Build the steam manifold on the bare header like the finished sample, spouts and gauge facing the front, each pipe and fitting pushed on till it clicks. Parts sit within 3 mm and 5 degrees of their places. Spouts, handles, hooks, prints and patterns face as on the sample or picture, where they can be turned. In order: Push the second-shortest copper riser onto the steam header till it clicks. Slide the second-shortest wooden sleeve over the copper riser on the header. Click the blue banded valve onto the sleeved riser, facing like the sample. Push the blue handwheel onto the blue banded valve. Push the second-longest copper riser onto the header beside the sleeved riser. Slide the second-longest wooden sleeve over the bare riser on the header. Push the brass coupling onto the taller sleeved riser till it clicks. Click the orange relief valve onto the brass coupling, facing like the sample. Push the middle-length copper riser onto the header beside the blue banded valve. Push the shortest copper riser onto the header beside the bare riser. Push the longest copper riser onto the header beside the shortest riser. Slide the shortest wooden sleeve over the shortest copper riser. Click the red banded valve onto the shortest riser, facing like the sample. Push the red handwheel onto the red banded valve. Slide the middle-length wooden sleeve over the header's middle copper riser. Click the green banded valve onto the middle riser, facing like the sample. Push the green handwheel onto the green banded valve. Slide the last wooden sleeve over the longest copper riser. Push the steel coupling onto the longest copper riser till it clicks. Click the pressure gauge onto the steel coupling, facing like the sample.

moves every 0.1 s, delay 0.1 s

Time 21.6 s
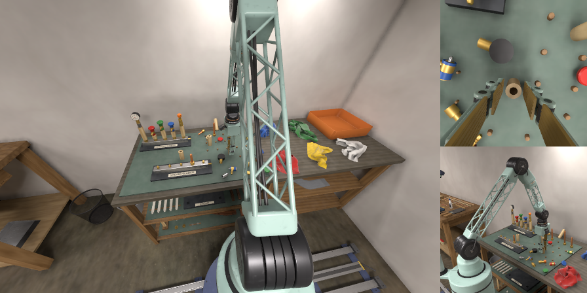C542 R517678444500600500483500599045e520487391 E455541

hold
R500500500500500500460
R500500500500500500460
R500500500500500500460
hold
R500500500500500500466
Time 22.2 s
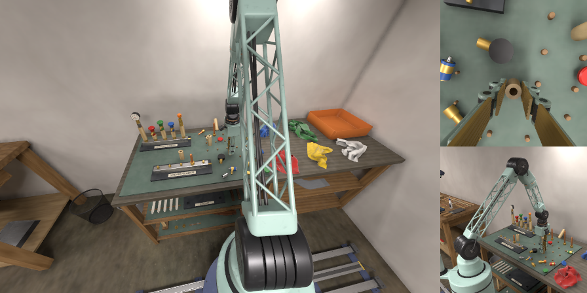C542 R517678444500600500483500599029e520488391 E455541

hold
hold
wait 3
R500495500
R500489500
R499479499
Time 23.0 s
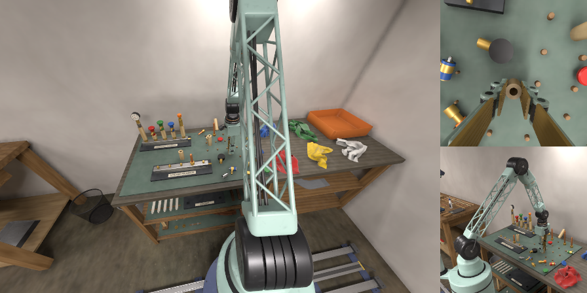C542 R517677444500600500483500599028e520487391 E455541

R496472497
R487465492500498500500
R477462487499496500500
R467463482499495500500
R462467479499494500500
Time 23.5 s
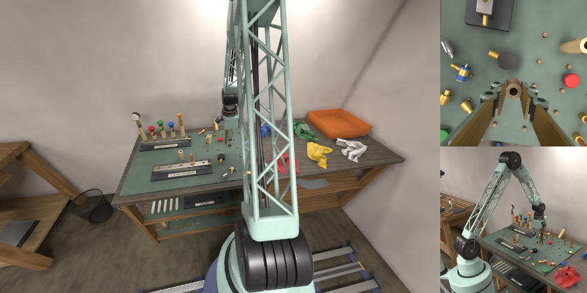C542 R510660440501600501480499598028e517477379 E455541

R458471476499493500500
R456473475498493501500
R455476475498493501500
R455477475498494501500
R455479474498494501500
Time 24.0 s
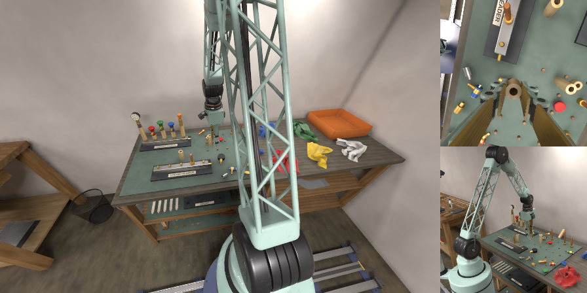C542 R488645427502600501468500595028e505465362 E455541

R454479474498494501500
R455482474498495502500
R457484476499496502500
R461488478
R466492481
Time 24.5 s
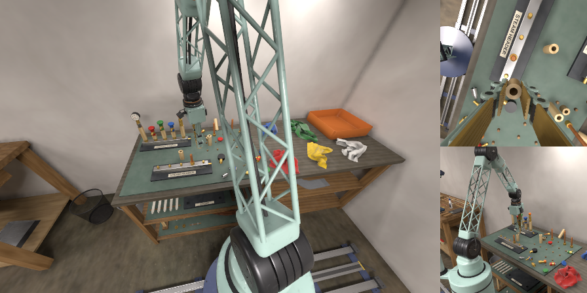C542 R465635414502600501460499592028e495459347 E455541

R473500485
R480506489
R488509494
R495508497
R499506499
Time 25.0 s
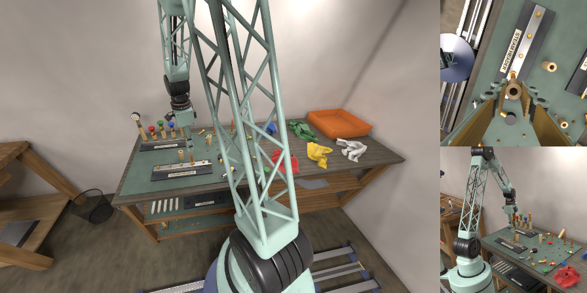C542 R454636408501600500460500592028e489459343 E455541

R500502500
hold
hold
R500505500
R500511499499500500500
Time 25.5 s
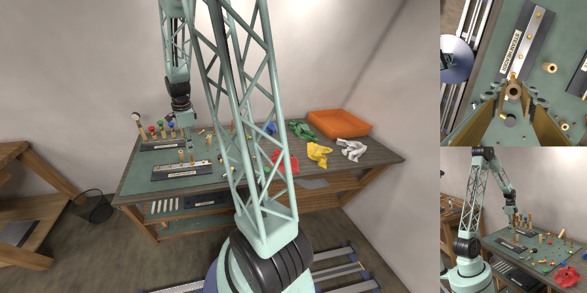C542 R454637408500600500460500592028e488459344 E455541

R500515499
R500514500499500501500
R500512500
R500509500
R500508500
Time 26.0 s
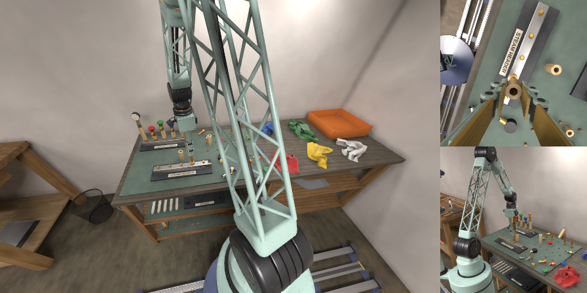C542 R454644407500600498460501592028e486462349 E455541

R500508500
R500511500
R500513500
R500519501
R500523500
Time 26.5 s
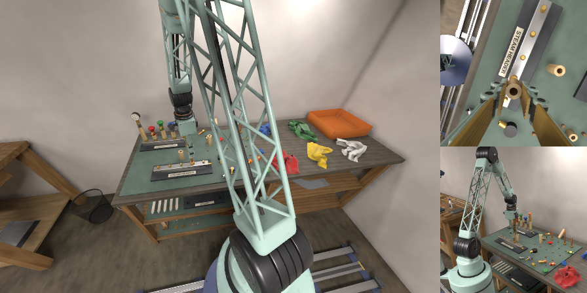C542 R454650407500600499460501592028e484465353 E455541

R500524500
R500520500
R500514500
R500510500
hold
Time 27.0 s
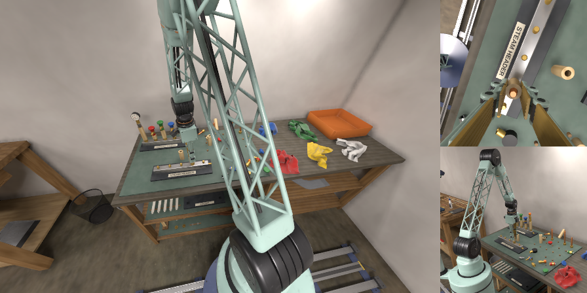C542 R454660407500600499460501592028e480471360 E455541

hold
R500502501500500500510
hold
hold
hold
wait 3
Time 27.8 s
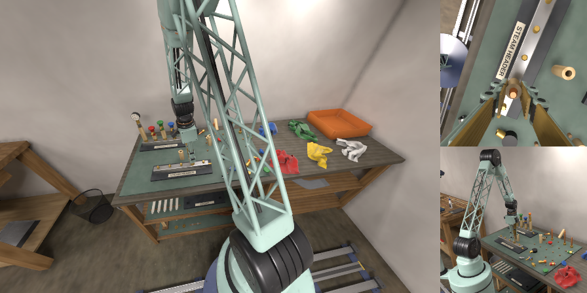C542 R454661408500600499460501592034e480471361 E455541

R500500500
R500498500
R500495500
R500490500
R500480500
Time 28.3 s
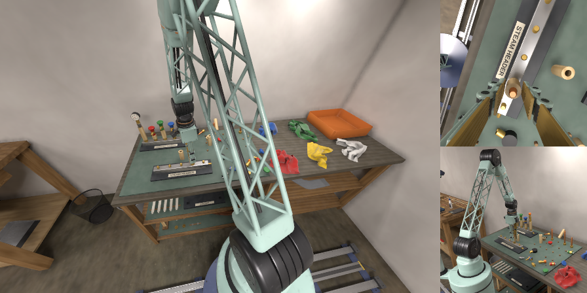C542 R454660408500600499460501592038e480471361 E455541

R500472500
R503469500501501500500
R508472500502502500500
R518481499502504498500
R527490499501507496500
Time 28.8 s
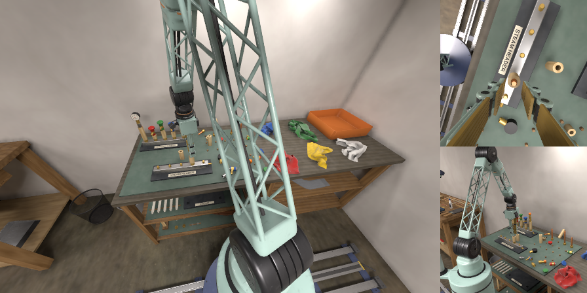C542 R457646408500600502462498592038e486463351 E455541

R535500500500509493500
R542506498499511490500
R548513498500512488500
R551517499500513486503
R552519498501513484500
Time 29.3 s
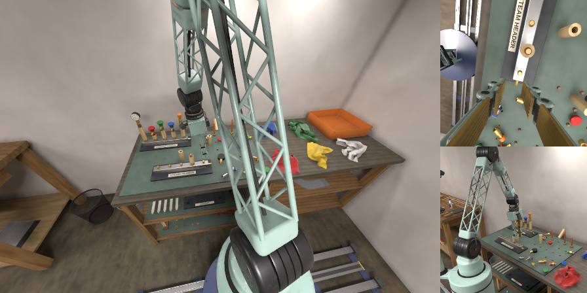C542 R477648407513599501479502598038e491462351 E455541

R552521498501513483500
R550522497502512483500
R547521498503510484500
R541520499504508485500
R537520499503507487500
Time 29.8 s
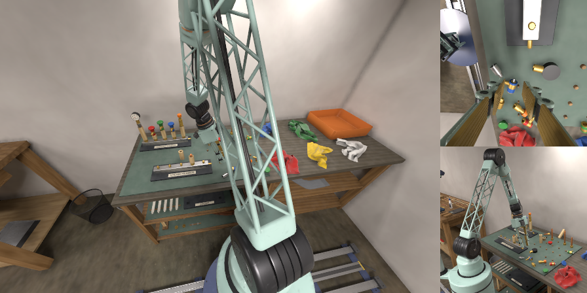C542 R503658406536593497501502600041e490470364 E455541

R532520498502506489500
R527518498501505491500
R521517498501504493500
R515516499500503495500
R510512499499501497500
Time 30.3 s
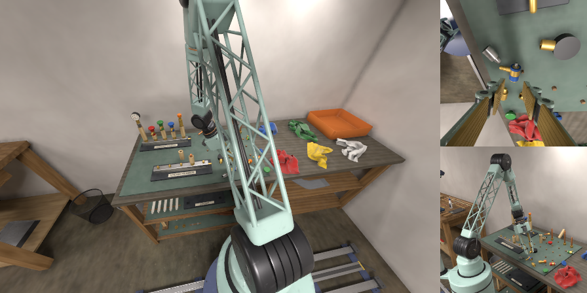C542 R518668405549587495512499599041e488480377 E455541

R505508499
R502504499
R500502500500500500500
hold
hold
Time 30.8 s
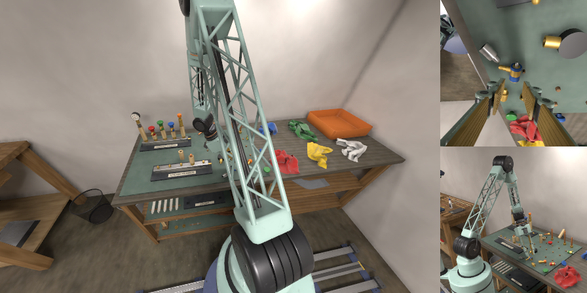C542 R520671405550586494512500599041e488484381 E455541

R501502500
R502506500
R504511499
R506515499
R506516499
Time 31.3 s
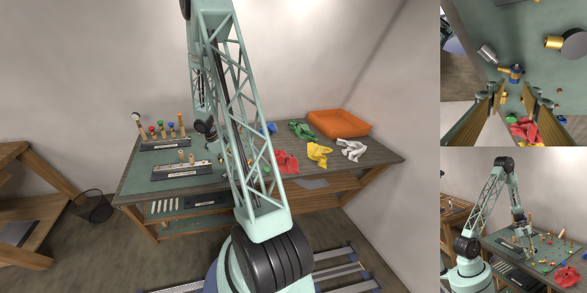C542 R521674405550586493512500599041e488486383 E455541

R504514500
R503510500
R503506500
hold
R500500500
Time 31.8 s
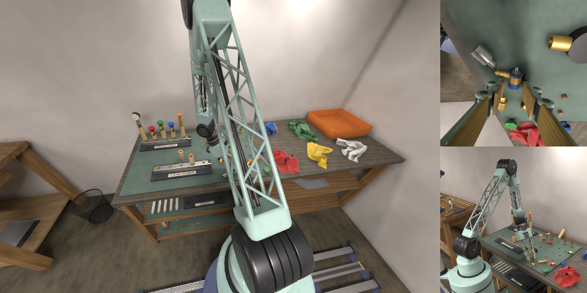C542 R523680405550586493512500599041e488491388 E455541

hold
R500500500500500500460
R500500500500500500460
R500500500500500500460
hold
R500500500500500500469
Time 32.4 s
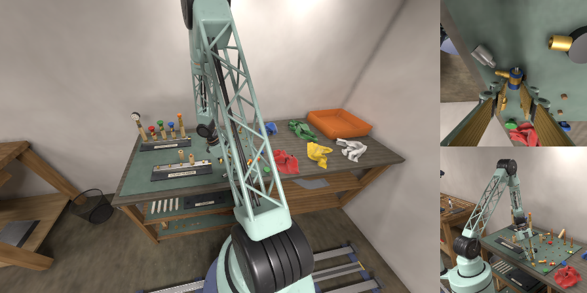C542 R523680405550586494512500599025e488491388 E455541

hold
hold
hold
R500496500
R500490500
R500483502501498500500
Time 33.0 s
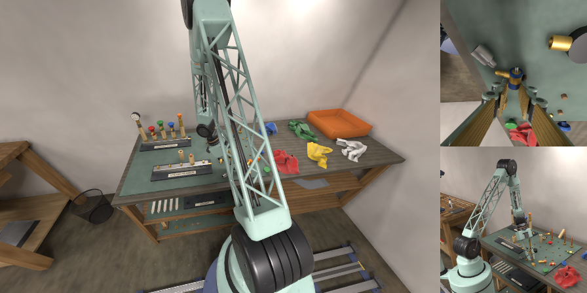C542 R523679405550586493512500599024e488491388 E455541

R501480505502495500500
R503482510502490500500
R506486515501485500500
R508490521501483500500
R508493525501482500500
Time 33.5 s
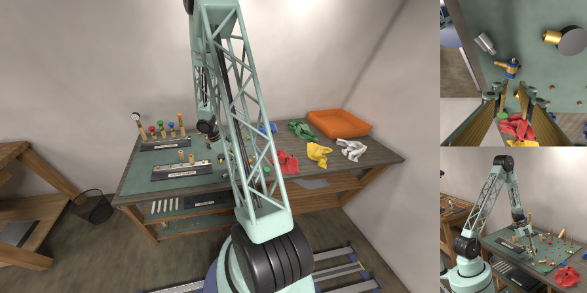C542 R524671409550587502498498600019e491483380 E455541

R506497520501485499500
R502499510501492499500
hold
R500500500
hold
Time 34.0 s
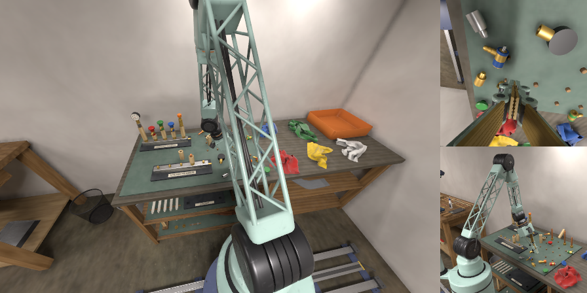C542 R526669417549587513479498598000e494481379 E455541

R500500500500500500540
R500499500500500500540
R500500500500500500540
R500500500500500500540
R500500500500500500540
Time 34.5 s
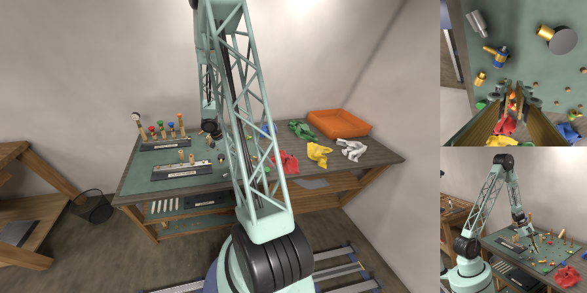C542 R526669416549586513479498598017e494481379 E455541

R500500500500500500540
R500500500500500500539
hold
hold
hold
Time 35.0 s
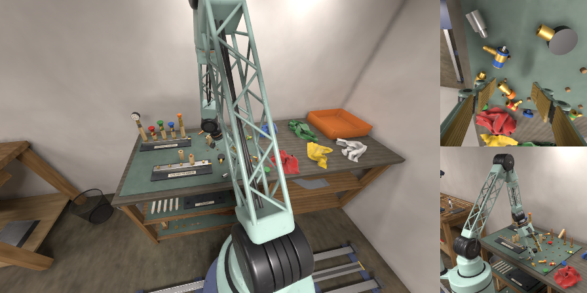C542 R526669416549586513479498598085e494481379 E455541

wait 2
R498501497500501500500
R496501495500502500460
R495501492500504500460
R494500490499507500460
R492500488499510500462
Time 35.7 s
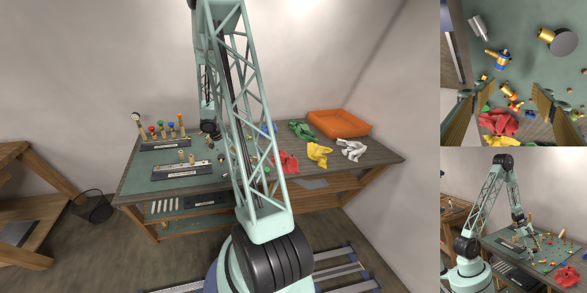C542 R525669415549586512482497598079e492481379 E455541

R490499486498512499500
R491499486498511499500
R492500489498510500500
R494501491499508500500
R496503492499507500500
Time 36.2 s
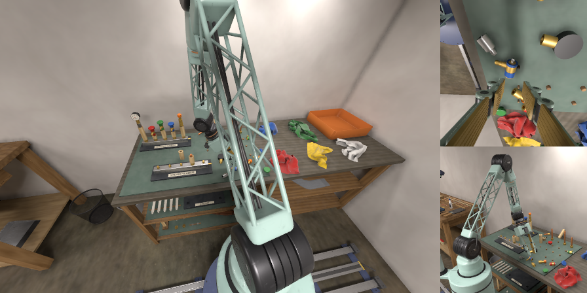C542 R521668408551586501500499600041e488482379 E455541

R499505494
R501505498499502500500
R501503500
hold
R500500500
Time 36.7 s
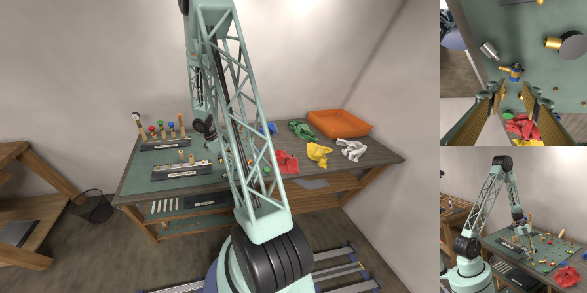C542 R520670406551586496507500600041e487484380 E455541

hold
R500501500
R501503500
R502506500
R504512500
R506516499
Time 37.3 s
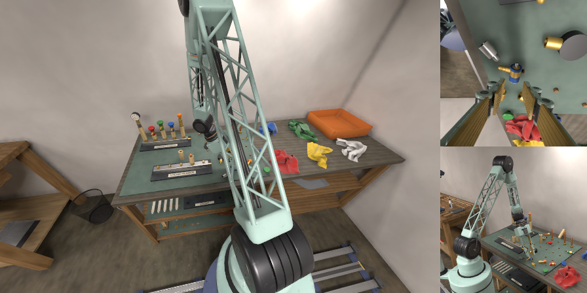C542 R520672406551586496507500600041e487485381 E455541

R506517499
R504514500501500501500
R503510500
R503507500
R501503499500500500500
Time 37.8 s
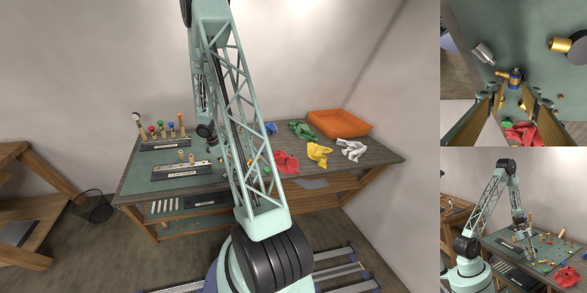C542 R523679405551586496507500600041e487490387 E455541

hold
R500500500500500500460
hold
hold
hold
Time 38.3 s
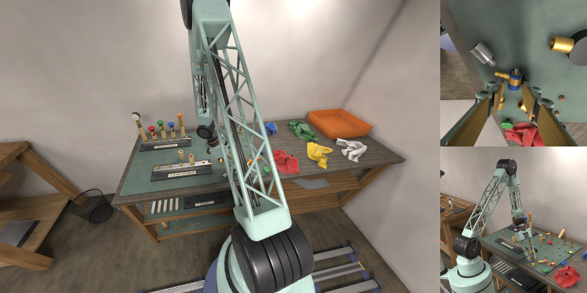C542 R523680405551586496507500600041e487491388 E455541

hold
hold
hold
hold
R500496500
R500491500
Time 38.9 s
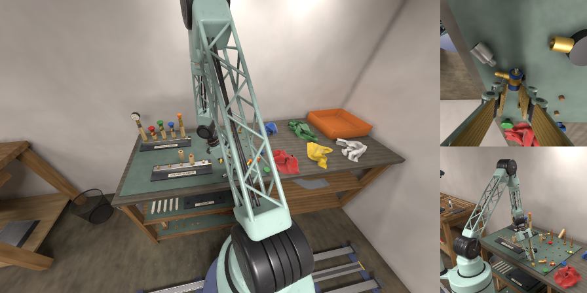C542 R523680405551586496507500600024e487491388 E455541

R500484501501499500500
R501480504503498500500
R504480511505494500500
R507484519506491500500
R508489524506490500500
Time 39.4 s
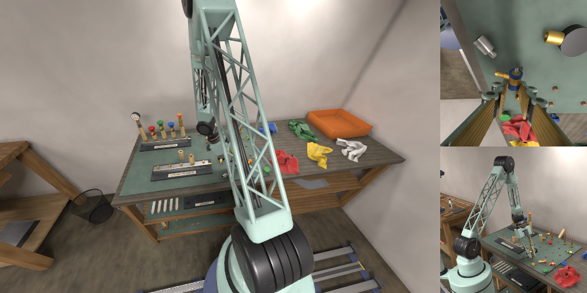C542 R524672408550586502503496600024e490484382 E455541

R509493527506490500500
R508496526506491500500
R508499524506492500500
R506501519505494501500
R505504515503496501500
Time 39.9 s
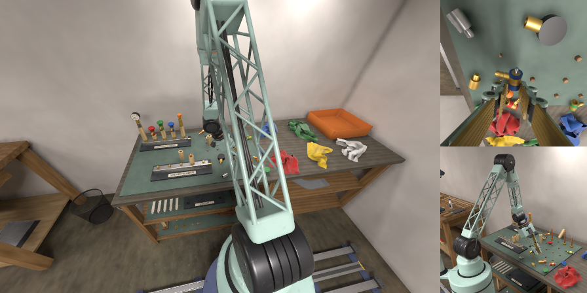C542 R529669420548586518487487598024e495481380 E455541

R503506510
R501506505
R500503501
hold
hold
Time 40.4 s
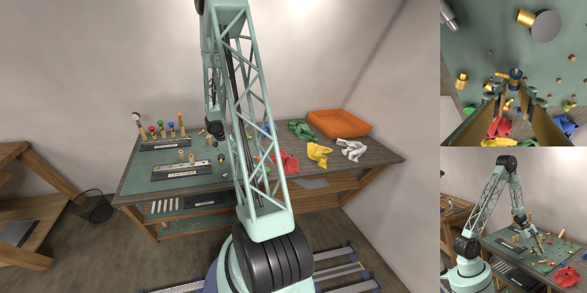C542 R530672425547586522484484597024e497483383 E455541

R500502500
R500506500
R500510500
R500512500
R500512500
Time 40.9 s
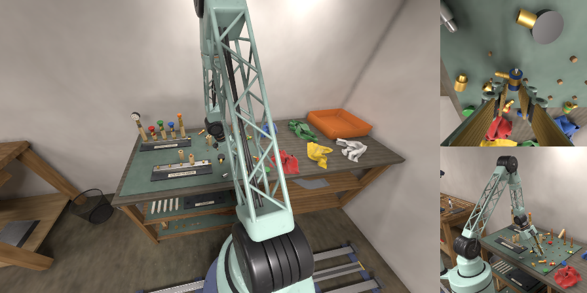C542 R530674425547586522484484597024e496485385 E455541

R500511500
R500507500
R500505500
hold
hold
